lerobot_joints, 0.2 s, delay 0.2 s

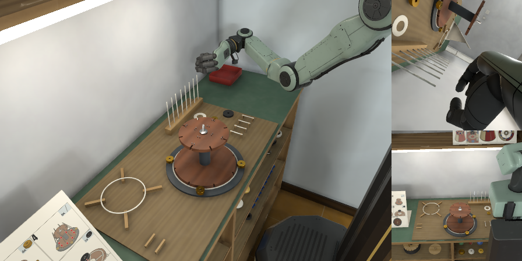R joints 33 34 67 84 -102 -164, 711 -112 210, 85 50 -18, -50 86 0, 5, tips 22 39 128, 24 74 131, 8 53 90, -14 48 80. Torso joints 696. Base. Camera 105 840 779, 42 -65 -63, -86 -51 -5
{"j1.pos": 33.4, "j2.pos": 33.8, "j3.pos": 66.8, "j4.pos": 83.9, "j5.pos": -102.3, "j6.pos": -164.4, "grip.pos": 5, "thumb_x.pos": 22.3, "thumb_y.pos": 38.8, "thumb_z.pos": 128.5, "index_x.pos": 23.9, "index_y.pos": 73.9, "index_z.pos": 130.8, "middle_x.pos": 8.1, "middle_y.pos": 52.6, "middle_z.pos": 89.7, "ring_x.pos": -13.7, "ring_y.pos": 48.1, "ring_z.pos": 80.0, "t1.pos": 696.3, "forward.pos": 0.0, "left.pos": 0.0, "turn_left.pos": 0.0}

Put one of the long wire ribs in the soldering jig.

{"j1.pos": 33.4, "j2.pos": 33.8, "j3.pos": 67.5, "j4.pos": 84.0, "j5.pos": -102.3, "j6.pos": -163.7, "grip.pos": 4, "thumb_x.pos": 22.2, "thumb_y.pos": 39.1, "thumb_z.pos": 127.9, "index_x.pos": 23.9, "index_y.pos": 73.7, "index_z.pos": 130.4, "middle_x.pos": 8.0, "middle_y.pos": 52.6, "middle_z.pos": 89.9, "ring_x.pos": -13.7, "ring_y.pos": 48.1, "ring_z.pos": 79.7, "t1.pos": 652.1, "forward.pos": 0.0, "left.pos": 0.0, "turn_left.pos": 0.0}
